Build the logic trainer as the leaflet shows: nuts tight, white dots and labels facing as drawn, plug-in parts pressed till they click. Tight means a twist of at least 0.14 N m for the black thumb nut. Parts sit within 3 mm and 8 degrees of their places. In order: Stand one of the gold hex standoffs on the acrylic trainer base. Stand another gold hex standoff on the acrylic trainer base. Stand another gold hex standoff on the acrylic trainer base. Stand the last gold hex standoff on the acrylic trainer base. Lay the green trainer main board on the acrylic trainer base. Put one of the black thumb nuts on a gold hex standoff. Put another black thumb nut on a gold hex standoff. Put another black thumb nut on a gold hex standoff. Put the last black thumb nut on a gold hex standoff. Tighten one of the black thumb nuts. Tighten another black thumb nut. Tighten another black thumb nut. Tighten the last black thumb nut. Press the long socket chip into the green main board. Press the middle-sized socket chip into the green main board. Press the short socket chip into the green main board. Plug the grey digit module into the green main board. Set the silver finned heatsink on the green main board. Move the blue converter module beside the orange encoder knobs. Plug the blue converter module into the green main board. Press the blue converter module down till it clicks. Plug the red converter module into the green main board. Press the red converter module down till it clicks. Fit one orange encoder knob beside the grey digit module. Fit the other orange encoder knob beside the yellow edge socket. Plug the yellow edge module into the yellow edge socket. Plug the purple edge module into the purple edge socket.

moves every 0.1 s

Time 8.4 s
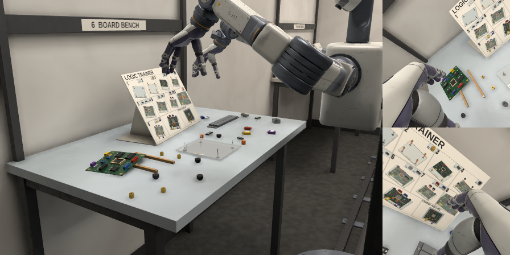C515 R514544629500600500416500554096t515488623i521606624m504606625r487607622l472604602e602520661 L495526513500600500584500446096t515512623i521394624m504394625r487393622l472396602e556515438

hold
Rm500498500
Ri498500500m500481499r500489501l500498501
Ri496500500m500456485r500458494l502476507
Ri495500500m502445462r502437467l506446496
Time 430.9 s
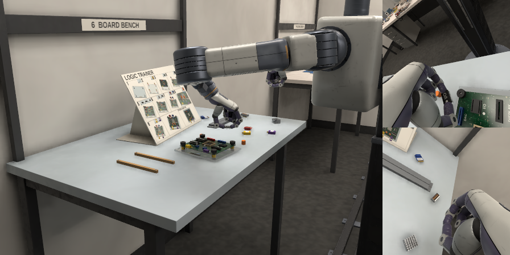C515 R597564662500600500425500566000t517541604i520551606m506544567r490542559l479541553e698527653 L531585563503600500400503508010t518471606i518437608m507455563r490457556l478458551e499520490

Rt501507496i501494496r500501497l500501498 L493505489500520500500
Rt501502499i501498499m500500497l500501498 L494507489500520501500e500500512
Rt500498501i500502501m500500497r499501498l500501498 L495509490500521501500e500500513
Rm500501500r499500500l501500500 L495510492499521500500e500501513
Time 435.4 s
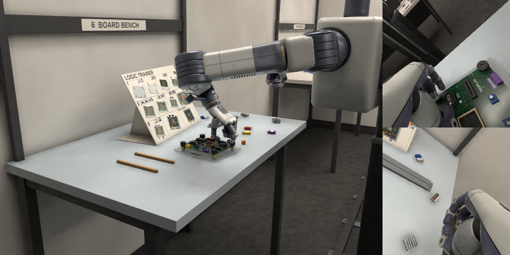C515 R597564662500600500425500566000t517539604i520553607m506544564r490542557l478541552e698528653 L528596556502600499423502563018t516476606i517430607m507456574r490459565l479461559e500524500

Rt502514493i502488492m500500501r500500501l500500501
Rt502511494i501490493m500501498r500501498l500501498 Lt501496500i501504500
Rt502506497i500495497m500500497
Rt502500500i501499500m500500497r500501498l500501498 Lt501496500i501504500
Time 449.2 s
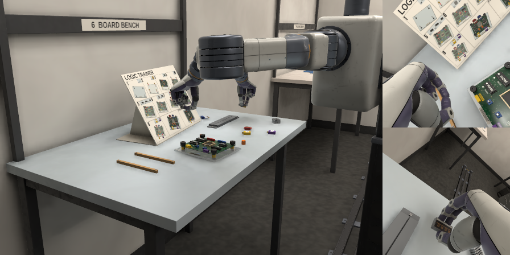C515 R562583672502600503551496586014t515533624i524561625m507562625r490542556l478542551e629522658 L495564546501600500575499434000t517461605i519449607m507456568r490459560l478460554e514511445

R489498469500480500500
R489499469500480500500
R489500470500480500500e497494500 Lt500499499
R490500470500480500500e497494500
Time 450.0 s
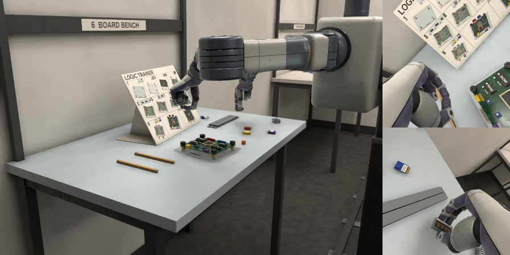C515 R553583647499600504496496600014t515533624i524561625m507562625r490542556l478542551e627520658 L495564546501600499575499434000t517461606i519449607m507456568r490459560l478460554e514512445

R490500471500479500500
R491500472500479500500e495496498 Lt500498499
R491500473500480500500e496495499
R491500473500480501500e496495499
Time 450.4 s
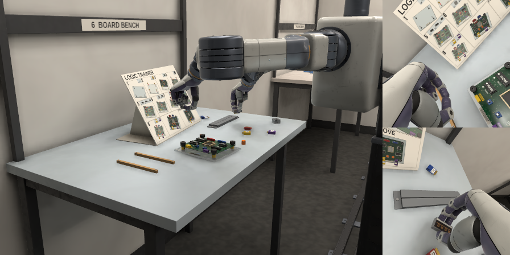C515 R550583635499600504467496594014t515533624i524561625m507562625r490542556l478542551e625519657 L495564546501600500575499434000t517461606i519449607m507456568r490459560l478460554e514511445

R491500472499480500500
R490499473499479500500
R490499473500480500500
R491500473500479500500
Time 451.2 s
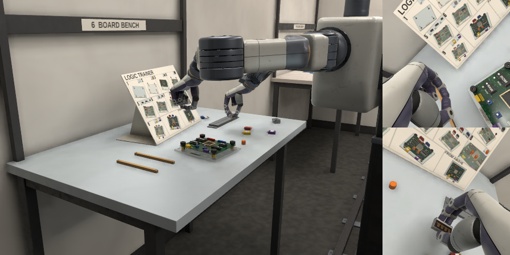C515 R542583613496600503421495561014t515533624i524561625m507562625r490542556l478542551e620517655 L495564546501600499575499434000t517461606i519449607m507456568r490459560l478460554e514512445

R491500473499479500500
R491500473500480500500
R491501472500480500500 Lt500498500i500502500
R490500472500480500500
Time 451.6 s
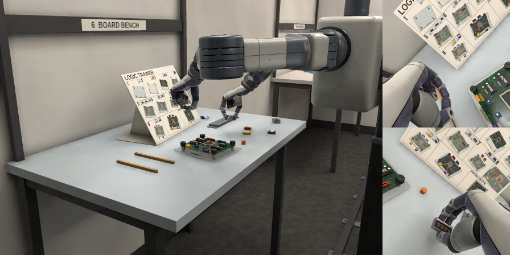C515 R538583602496600501407496536014t515533624i524561625m507562625r490542556l478542551e617516654 L495564546501600499575499434000t517461606i519449607m507456568r490459560l478460554e514511446

R490499472500479501500t505528488r500501500
R490499472500480501500
R490500472499480500500e488496493
R490500472499480500500e486494491
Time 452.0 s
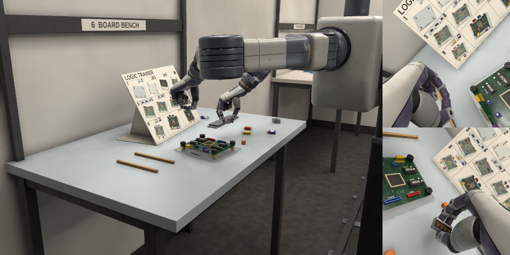C515 R535583590496600500400496508014t516533624i524562625m507562625r490543556l478542551e613515651 L495564546501600499575499434000t517461606i519449608m507456568r490459560l478460554e514511446

R490500471500479500500
R490500470500479500500
R490500470500480500500
R489499470499480500500
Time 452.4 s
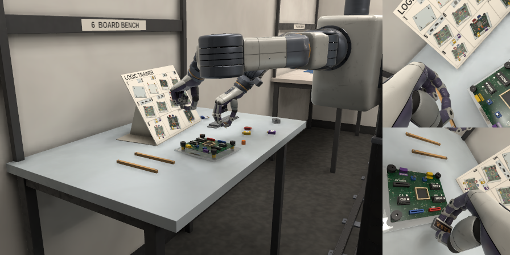C515 R531583578496600499402496478014t517533624i524562625m507562625r490543556l478542551e606513647 L495564546501600499575499434000t517461606i519449608m507456568r490459560l478460554e514511446

R489500469499480501500
R489500469500480501500e480490483 Le500501500
R489500468500480500500
R488501466500479500500
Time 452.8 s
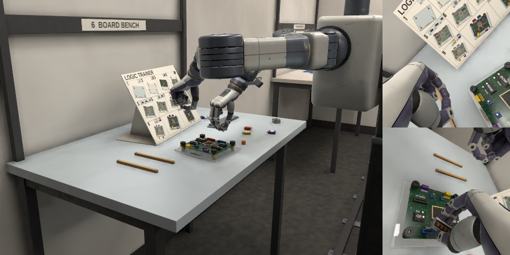C515 R526583565496600498413496452014t517533624i524562625m507562625r490543556l478542551e598509639 L495564546501600499575499434000t517461606i519449608m507456568r490459560l478460554e514511446

R487503465499479500500
R488506466500480500500e479509477
R489509469500482500500e484525480
R493515477500486501500t503527489e491537486 Le500501499
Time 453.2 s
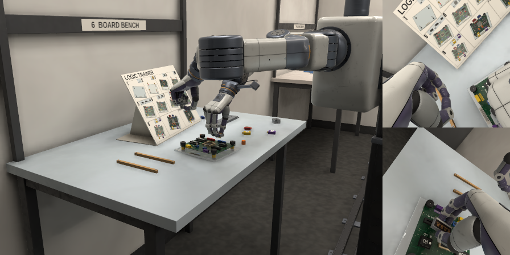C515 R522585551498600497430496429014t517533624i524562625m507562625r490543556l478542551e590513630 L495564546501600499575499434000t517461606i519449608m507456568r490459560l478460554e514512446

R496517488500491501500e498535493
R498512497
R500505499 Lt501498499
hold
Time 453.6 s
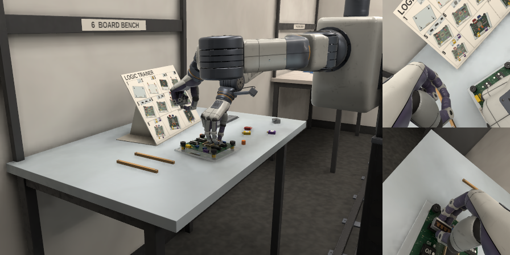C515 R520590548497600497435496424014t516533624i524562625m507562625r490543556l478542551e589522628 L495564546501600499575499434000t517461606i519449608m507456568r490459560l478460554e514511445

hold
hold
R500501501500499500500
R500502501e502508501
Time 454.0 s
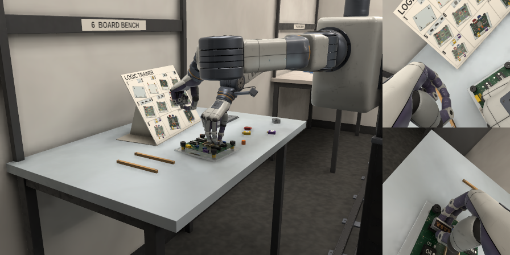C515 R520590548497600497436496423014t516533624i524562625m507562625r490543556l478542551e589522628 L495564546501600499575499434000t517461606i519449608m507456568r490459560l478460554e514511445

R499503500499498500500e503515500
R499504500499498499500e503514500
R500504501e502512499
R500504500t502527489m498487494e503512500
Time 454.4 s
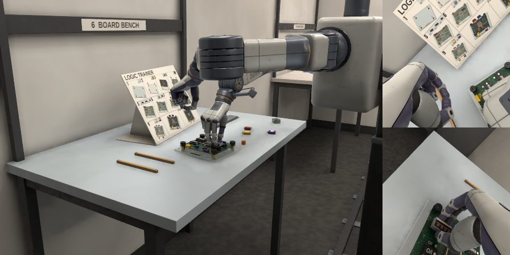C515 R520592548498600496438496422014t516533624i524562625m507562625r490543556l478542551e590527628 L495564546501600499575499434000t517461606i519449608m507456568r490459560l478460554e514511445

R500504500e502511499
R500505500e503513499
R500506501e503513499
R500507501e503512499
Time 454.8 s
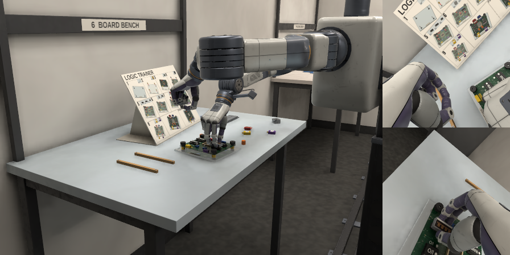C515 R520593548498600496437495422014t516533624i524562625m506562625r490543556l478542551e591532627 L495564546501600500575499434000t517461606i519449608m507456568r490459560l478460554e514511445

R500507500e502511498
hold
hold
hold
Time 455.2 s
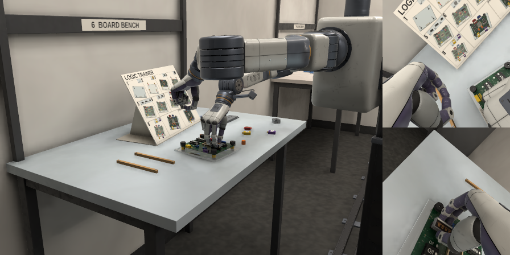C515 R520593548498600496437495422014t515533624i524561625m506562625r490543556l478542551e592534627 L495564546501600500575499434000t517461606i519449608m507456568r490459560l478460554e514511445

hold
hold
R501508500
R501510500e503511498
R501511500e504516497
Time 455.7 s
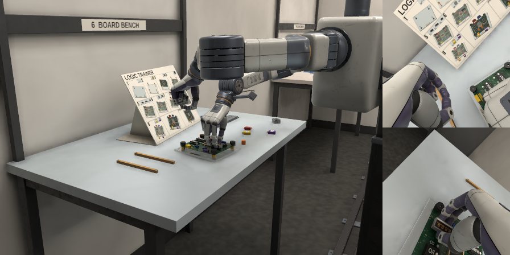C515 R520593547497600496437495422014t515532624i524561625m506561625r490543556l478542551e592535627 L495564546501600500575499434000t517461606i519449608m507456568r490459560l478460554e514511445

R500511501e504516497
R500512501e503514497
R500512500e504513497
R500513500e504514496 L499500500
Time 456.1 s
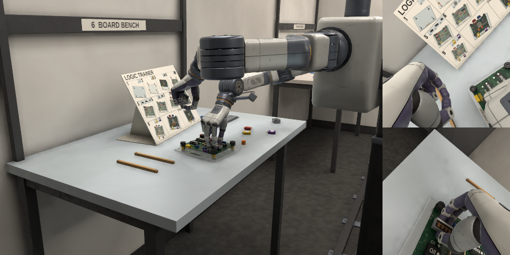C515 R520594547497600496437495422014t515532624i524561625m506561624r490543556l478542551e593540626 L495564546500600500575499434000t517461606i519449608m507456568r490459560l478460554e514511445

R500514501e504514496
R500515501e503511497
hold
hold
R500507501
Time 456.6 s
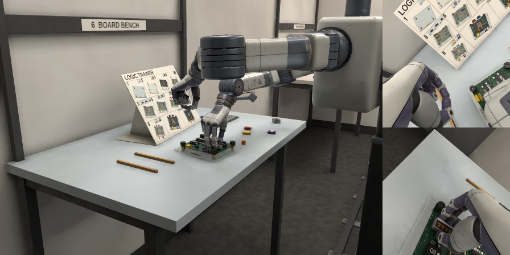C515 R520595547497600495437494422014t515532624i524561625m506561624r490543556l478542551e594543626 L495564546500600500575499434000t517461606i519449608m507456568r490459560l478460554e514511445

R500501501500499500500t502522493i498490497m500491497
R500500500t501507498i499496499m500497499
Rt500499500i500501500m500501500
R500501500t500497500i500503500m500503500
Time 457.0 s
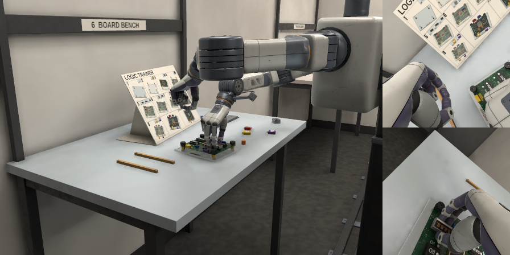C515 R520594547497600495438494422016t516531624i524562625m506562625r490543556l478542551e594542626 L495564546501600500575499434000t517461606i519449608m507456568r490459560l478460554e514512445

Rt500495500i500504500m500504500
Rt500494500i500506500m500507500r500499502l500499501
Rm500504500r500498506l501498505 Lt500499499
Rt500498500r500499504l500499504
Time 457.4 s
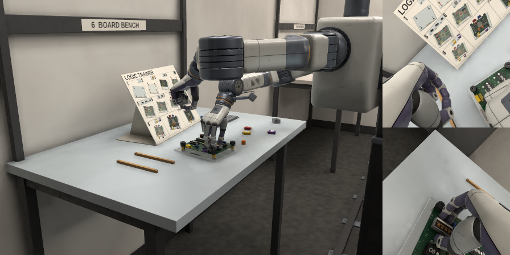C515 R520594548497600495438495422028t515525624i524568625m506568625r490541559l478540553e594542626 L495564546501600500575499434000t517461606i519449608m507456568r490459560l478460554e514511445

Rl500499503
Rr500500502l500500502
hold
Rr500500502l501500502
Rr500500502 Lt501498499
Rr500500502l500500502
R500493500r500500502
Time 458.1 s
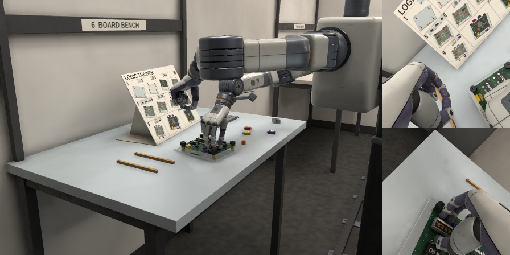C515 R520594547497600495438494422029t515524624i524569625m506568625r490541564l478540558e594542626 L495564546501600499575499434000t517461606i519449608m507456568r490459560l478460554e514511445

R500480500l500500501
R500470500r500499501
R500468500r500499501
R500476500
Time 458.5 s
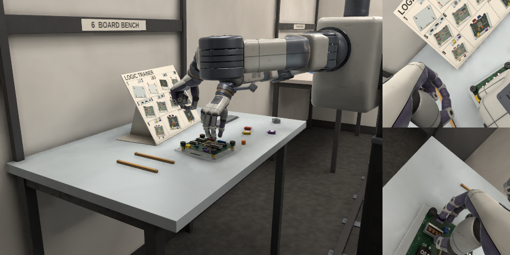C515 R520584547497600495438494422029t515524624i524569625m506568625r490540566l478540559e593538627 L495564546501600500575499434000t518461606i519449608m507456568r490459560l478460554e514511445

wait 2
R500500500
R500500500
hold
Rt499497501i499505502m500497498
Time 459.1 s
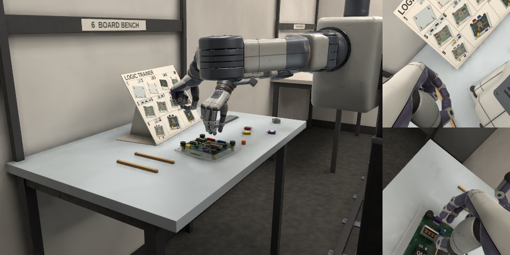C515 R520581547497600495438494422029t515524624i524569625m506568625r490540566l478540559e593536628 L495564546501600499575499434000t518461606i519449608m507456568r490459560l478460554e514511445

Rt499486502i497517502m499484487
Rt499474500i496528500m499477470
Rt501471498i494528497m500480461
Rt501477497i494519496m501493469 Lt500497499
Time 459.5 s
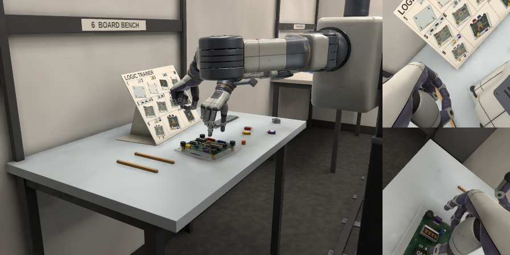C515 R520581547497600495438494422055t515500625i520597626m505545594r490540566l478540559e593536628 L495564546501600499575499434000t518461606i519449608m507456568r490459560l478460554e514511445

Rm501499480
hold
Lt501498499
hold
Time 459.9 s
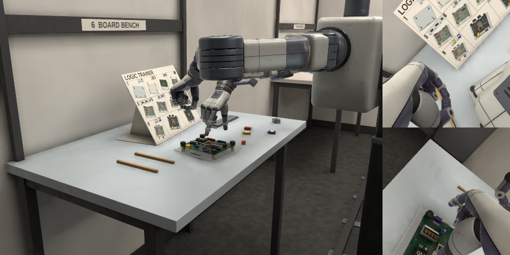C515 R520581547497600495438494422071t515488623i515605624m506544575r490540566l478540559e593536628 L495564546501600499575499434000t518461606i519449608m507456568r490459560l478460554e514511445

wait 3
Lt500499499
R503500504500501500500t500515501i500484501
R509500512t500516501i500482501
R518501524500502500500t500514501i500485501
R527501535500504500500t500511500i500486501e529498532
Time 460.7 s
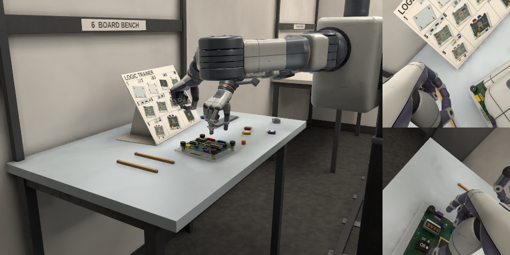C515 R524581552497600496437494423047t516503624i515588625m506544575r490540566l478540559e597537632 L495564545501600500575499434000t517461606i519449608m507456568r490459560l478460554e514511445

R532502542500506499500t500513500i500487500
R535501545500508499500t500512500
R535501545500509499500t500499500i500499500
R535501545501509499500t500504499i500493499m500500499r500500499
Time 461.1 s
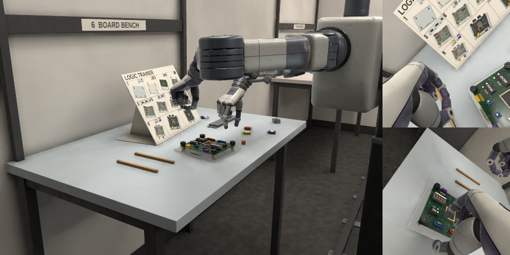C515 R537582570496600496429495430030t515515625i515576625m506544575r490540566l478540559e614536647 L495564546501600500575499434000t517461606i519449608m507456568r490459560l478460554e514511445

R535502546501509499500t500501500i500499500r500500501
R535502546501509499500t500504500r500500501e552493525
R535502546500509499500t500506500i500496500r500500499e553491521
R536501546501509499500t500502500i500501500m500500501r500500499
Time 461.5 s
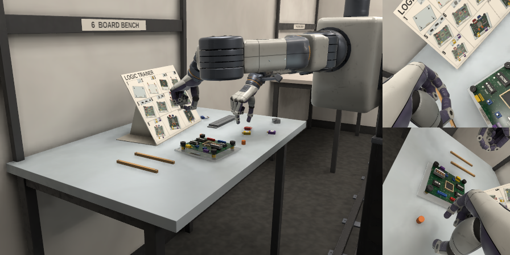C515 R551582589497600497420496440025t515518625i515573625m506544574r490540566l478540559e635534658 L495564546501600500575499434000t517461606i519449608m507456568r490459560l478460554e514512445

R536502546501510498500 Lt500498499
R535502546501510498500r500500501
R535502545500510499500
R535501546500510499500
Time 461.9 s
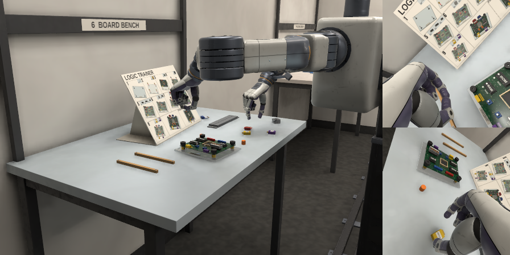C515 R566583608498600499413497451026t515519625i515575625m506544575r490540566l478540559e659531662 L495564546501600500575499434000t517461606i519449608m507456568r490459560l478460554e514512445

R535501546500510499500
R535501547501510499500e552484494
R535502546501509499500e549481492 Lt501497499
R535502546500509499500
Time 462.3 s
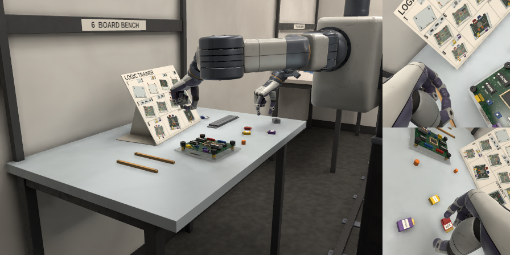C515 R580583627498600500407498464026t515518625i515575625m506544575r490540566l478540559e681525660 L495564546501600500575499434000t517461606i519449608m507456568r490459560l478460554e514511445

R535502545500509499500
R536502546500509499500 Lt500498499
R535504546500508499500
R533506544500508499500
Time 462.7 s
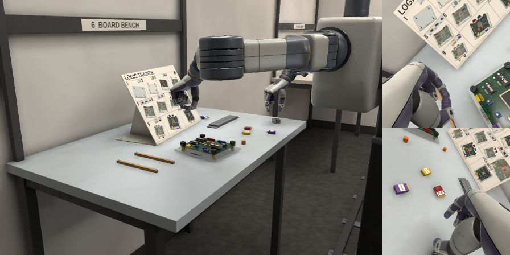C515 R594585646499600499403499476026t515518625i515575625m506544575r490540566l478540559e697519655 L495564546501600500575499434000t517460606i519449608m507456568r490459560l478460554e514511445

R528510537501507499500
R519515525 Lt501499499
R510515514500502499500
R504509506
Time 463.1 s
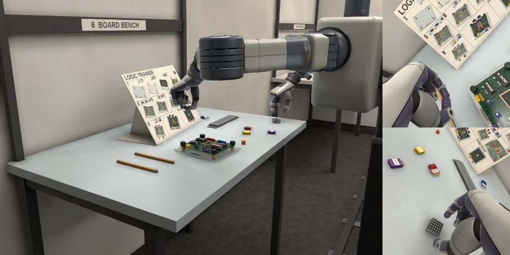C515 R602590657500600500402500482026t515518625i515575625m506544575r490540566l478540559e703518652 L495564546501600500575499434000t518461606i519449608m507456568r490459560l478460554e514511445

R501503501
hold
hold
R495505499
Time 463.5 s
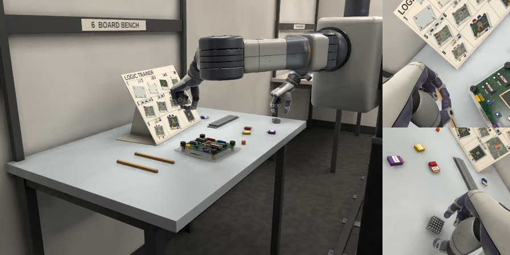C515 R603590658500600500402500483026t515518625i515575625m506544575r490540566l478540559e703518652 L495564546501600500575499434000t518461606i519449608m507456568r490459560l478460554e514511445

R491510498
R491514498
R494515499501500500500
R497515499
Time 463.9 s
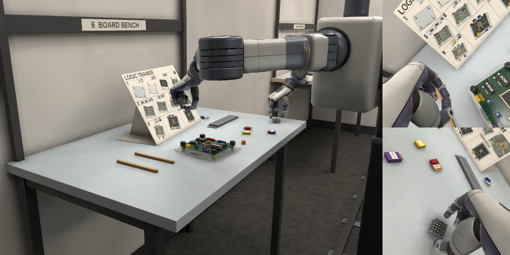C515 R600596657501600500402501483026t515518625i515575625m506544575r490540566l478540559e699520653 L495564546501600499575499434000t518461606i519449608m507456568r490459560l478460554e514511445

R499514499
R500509500
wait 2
Lt500498499
hold
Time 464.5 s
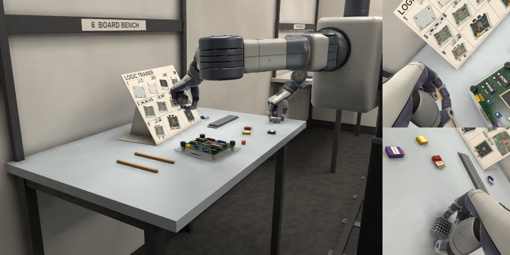C515 R600599657500600500402500483026t515518625i515575625m506544575r490540566l478540559e698521654 L495564546501600500575499434000t517461606i519449608m507456568r490459560l478460554e514511445

Rt500506500i500496500
hold
Ri500496500
Rt500505500i500496500
Ri499496500
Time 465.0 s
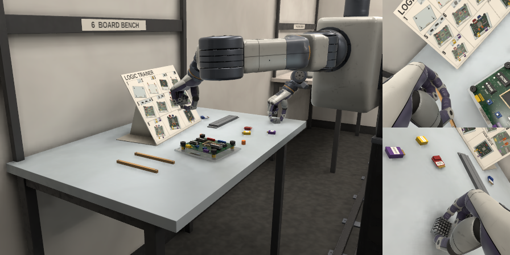C515 R600599657500600500402500483017t515525625i516570625m506544575r490540566l478540559e698521654 L495564546501600499575499434000t517461606i519449608m507456568r490459560l478460554e514511445

Rt499504500i499496500
Rt500501500i499500500
Rt500505499i501496499m500500499r500500499
Rt501509498i502491498m500500497r500500497l501500498 Lt500497499
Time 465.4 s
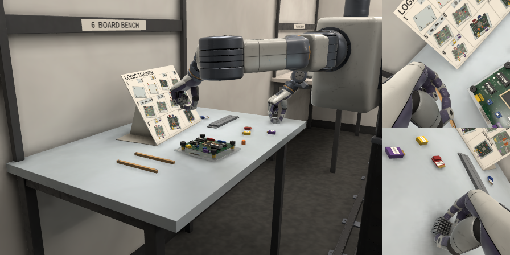C515 R600599657500600500402500483014t515527625i515569625m506544574r490540566l478540559e698521654 L495564546501600500575499434000t517461606i519449608m507456568r490459560l478460554e514511445

Rt501511497i502489497
Rm500500497r500500497l501501497
Rt501511497i501489498m500500497r500500497 Lt501498499
Rm500500497r500500497l501500498
